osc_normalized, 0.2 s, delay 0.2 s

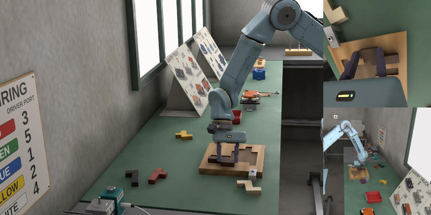R 516 271 46, -1 45 -89, 100 1 0, 42. Base. Camera 344 1582 638, 25 -92 -30, -97 -25 -5

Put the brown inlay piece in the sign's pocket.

[-0.002, 0.002, -0.013, 0.000, 0.000, 0.000, 0.10, 0.000, 0.000, 0.000]
